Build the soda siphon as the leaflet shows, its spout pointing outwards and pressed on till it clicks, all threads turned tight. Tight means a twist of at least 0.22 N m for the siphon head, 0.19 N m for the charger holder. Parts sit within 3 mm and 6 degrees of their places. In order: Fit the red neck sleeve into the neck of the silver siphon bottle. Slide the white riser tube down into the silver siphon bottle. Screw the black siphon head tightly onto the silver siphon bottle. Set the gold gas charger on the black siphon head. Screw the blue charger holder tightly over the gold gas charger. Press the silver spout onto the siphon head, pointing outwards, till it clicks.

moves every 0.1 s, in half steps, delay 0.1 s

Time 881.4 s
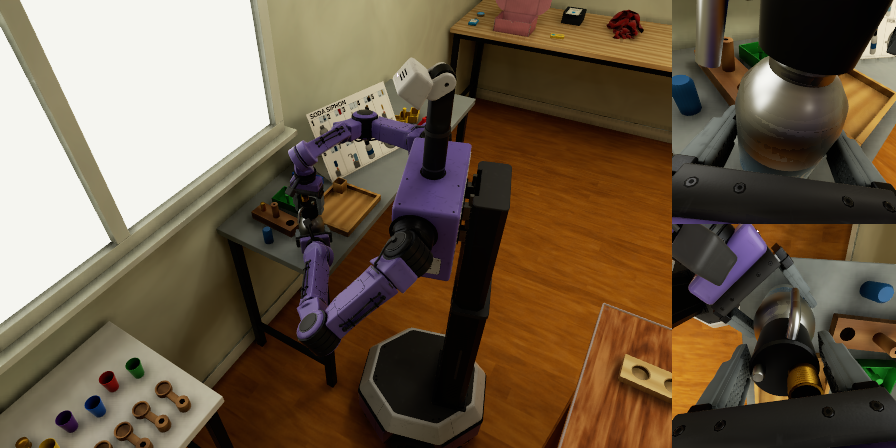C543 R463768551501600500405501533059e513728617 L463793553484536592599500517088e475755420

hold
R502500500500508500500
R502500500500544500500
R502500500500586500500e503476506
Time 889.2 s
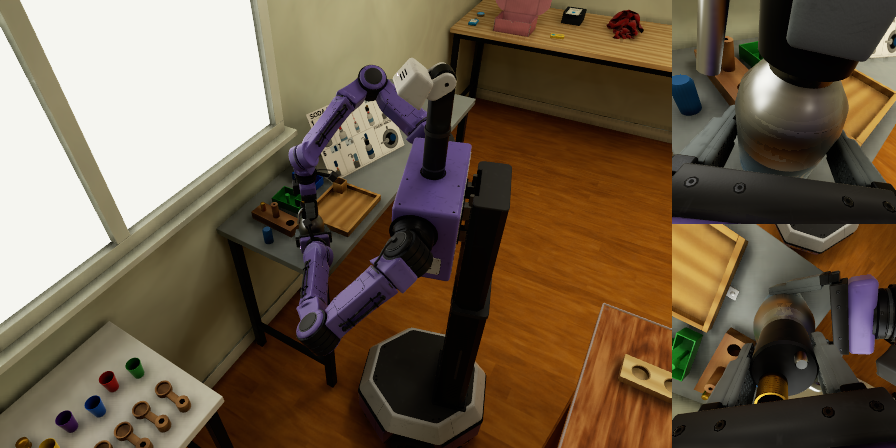C543 R463769551500600500515500401058e517685608 L462793553485536592599500517088e475755420

R502500498500538500500
R502500498500576500500e506474481
R502500498500604500500
R500500500500616500500e508462467
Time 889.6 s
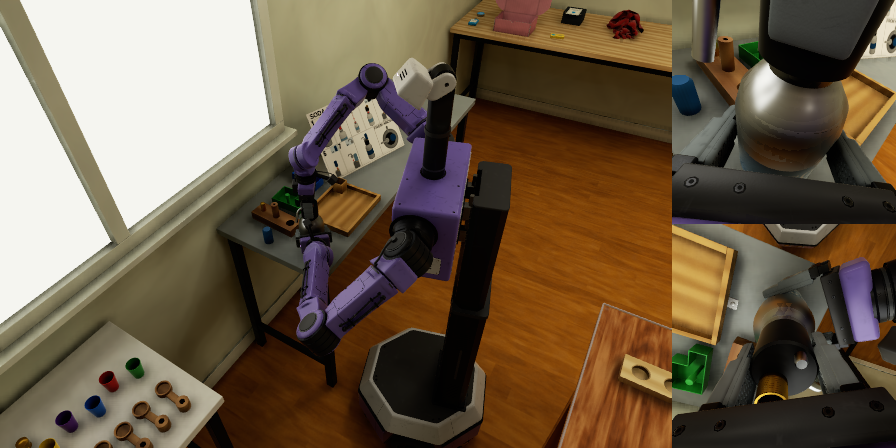C543 R463769551500600500480501402058e518681605 L463793553485536592599500517088e475755420

R500500500500618500500
R500500500500618500500e511460460
R502500500500618500500
R502500500500618500500e512460452
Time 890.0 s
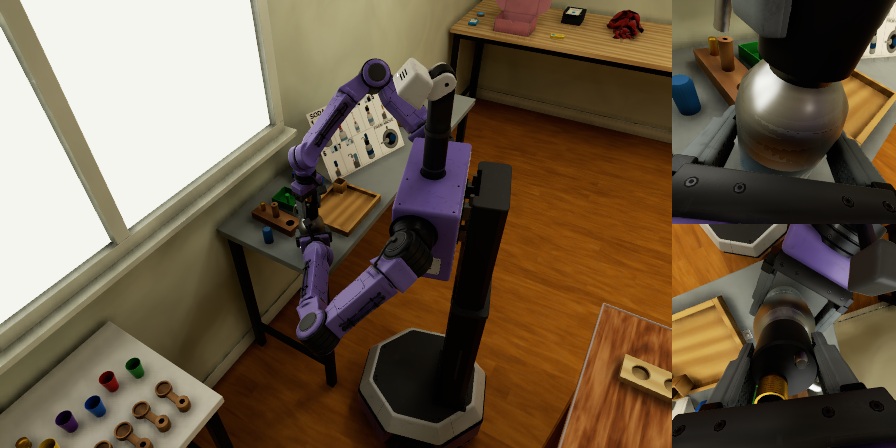C543 R463769551501600500426500432058e519676600 L463793553485536592599500517088e475755420

R502500500500618500500
R502500500500616500500e511466446
R502500500502616500500
R502500500502610498500e515462417
